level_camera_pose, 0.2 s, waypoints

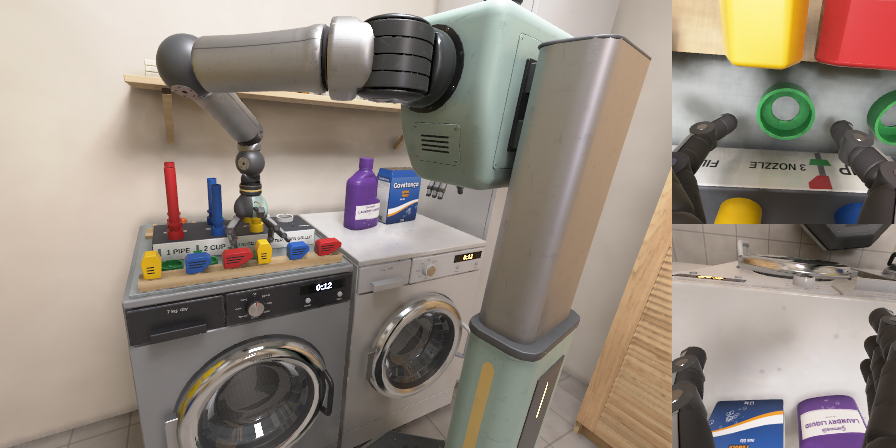R 400 198 1079, 0 100 0, -80 0 -59, 126, tips 0 -75 145, 23 74 147, 0 74 147, -23 74 147. L -223 347 861, 0 100 -1, -89 0 -45, 77, tips 0 48 145, 23 -103 129, 0 -46 147, -23 -100 131. Base. Camera 409, 2 30 95, 100 -6 0
R600549520500600500420500441126t500500500i500500500m500500500r500500500 L444587465500600499411500455077t500500500i500500500m500500500r500500500 B500500500

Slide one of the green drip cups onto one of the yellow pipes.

L444589465500600499410500456073t500498500i500500501m500503500r500498498
